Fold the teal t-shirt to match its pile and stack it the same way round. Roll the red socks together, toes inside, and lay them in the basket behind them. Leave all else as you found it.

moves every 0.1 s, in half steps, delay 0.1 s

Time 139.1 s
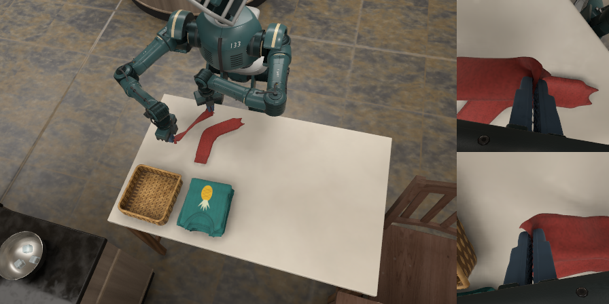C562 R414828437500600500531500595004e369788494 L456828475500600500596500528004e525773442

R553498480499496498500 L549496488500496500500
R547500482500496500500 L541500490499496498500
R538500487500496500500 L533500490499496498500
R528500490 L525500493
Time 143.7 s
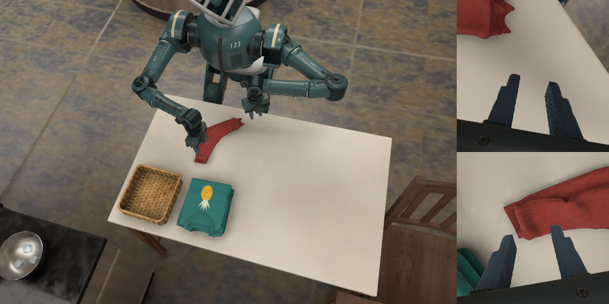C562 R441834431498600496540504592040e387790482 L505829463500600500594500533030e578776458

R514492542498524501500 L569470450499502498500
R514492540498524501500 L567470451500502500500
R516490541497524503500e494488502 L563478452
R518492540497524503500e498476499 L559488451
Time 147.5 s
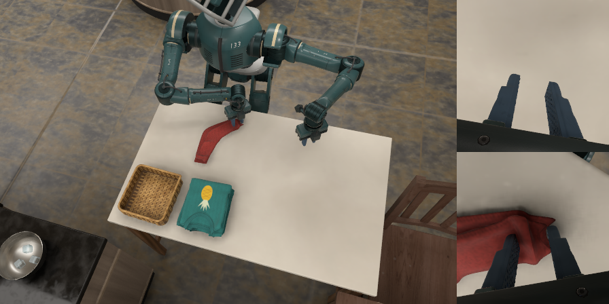C562 R481852470493600496591508541028e410793475 L554817421500600500595500531030e598778480

R488504495501500502493
R490504495
R493502498500500500493
hold
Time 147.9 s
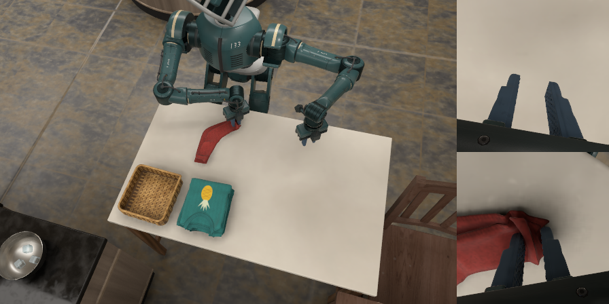C562 R479852469492600497591508541016e409793475 L554817421500600500595500531030e598778480

R500504500500500500495
hold
R501504502500500500497
hold
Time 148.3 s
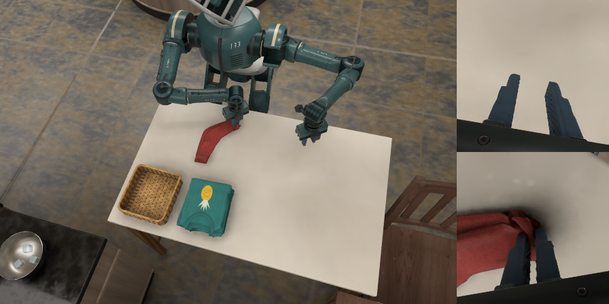C562 R479852469492600496591508540005e408793475 L554817421500600500595500531030e598778480

R500504500
hold
R500502500502500499497
R501496502504500493500
R501488502506500486500
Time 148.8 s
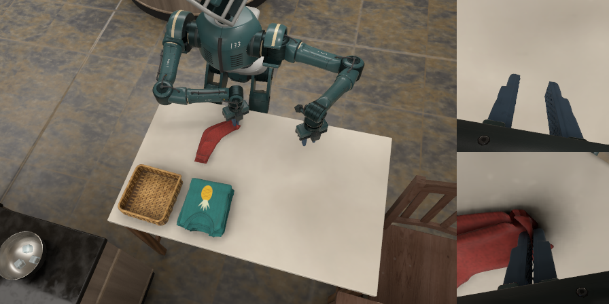C562 R479852469493600496591508541004e408793475 L554817421500600500595500531030e598778480

R498480499510500476504
R495478497512500471500
R493480498514500471500
R493480496514500471500
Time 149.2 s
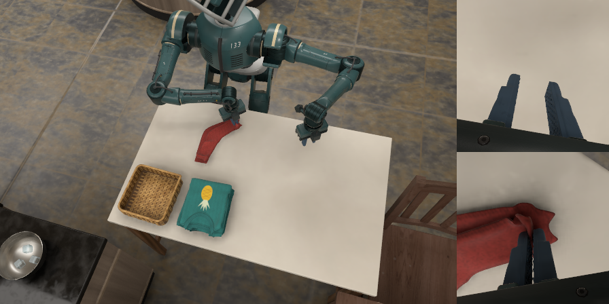C562 R478848469511599504591489540004e397796479 L554817421500600500595500531030e598778480

R491484497514500469500
R490486495514500469500
R488490495514498469500e454522528
R488492493514498471500
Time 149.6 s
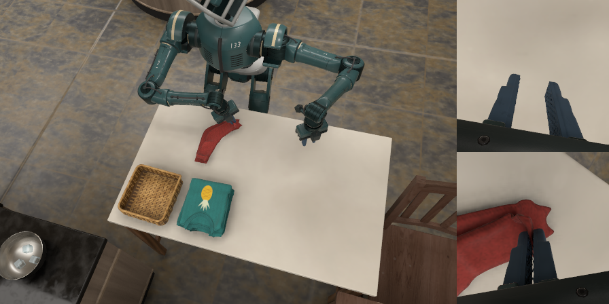C562 R476844468532594514586465538004e387801484 L554817421500600500595500531030e598778480

R488496495514500471500
R490500495514502469500
R490504495512500469500
R488506495512500471500
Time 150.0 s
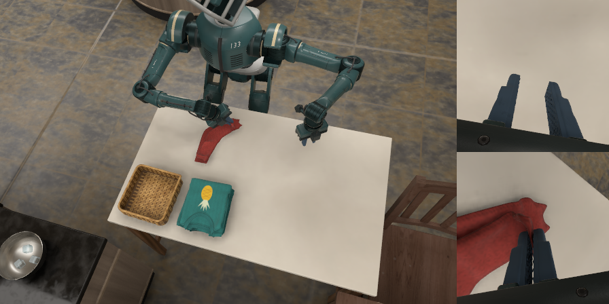C562 R474844467552582523575443533004e380808491 L554817421500600500595500531030e598778480

R490508495512500471500
R493512496513500473500
R497514497512500476500
R498512499510500478500
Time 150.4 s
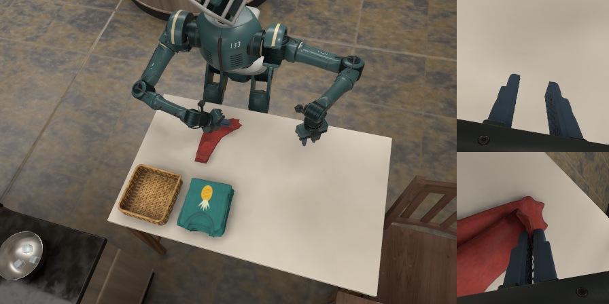C562 R472846466567568530562426528004e377816497 L554817421500600500595500531030e598778480

R498508501
hold
R502500499500500500500
hold
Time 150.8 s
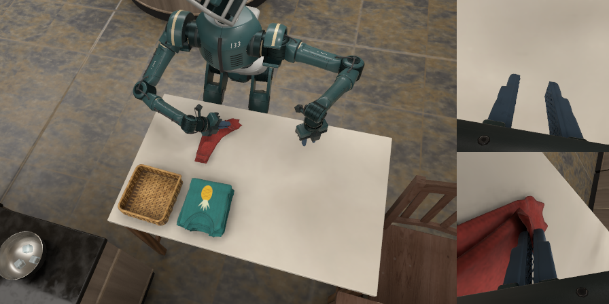C562 R472847466572562532556421525004e377818499 L554817421500600500595500531030e598778480

R500500500500500500514
R498498501
R494498500
R491496497
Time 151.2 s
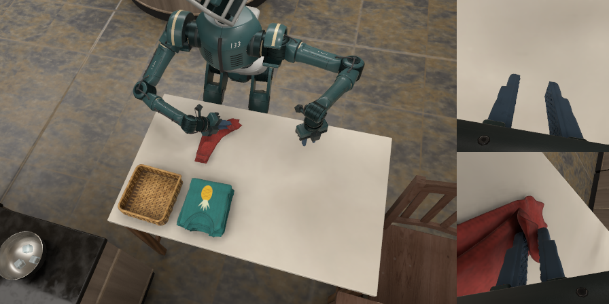C562 R472847466572561532556421525017e377818499 L554817421500600500595500531030e598778481

R488496493
R483494491499500502500
R476492490496500507500
R476486488492500517500
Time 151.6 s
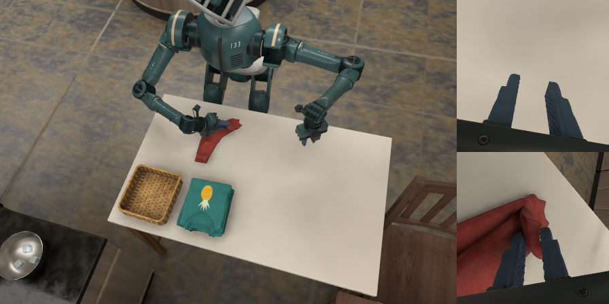C562 R469846464572562532557422525018e376817499 L554817421500600500595500531030e598778481

R478482490492500521500
R488486495494500514500
hold
hold
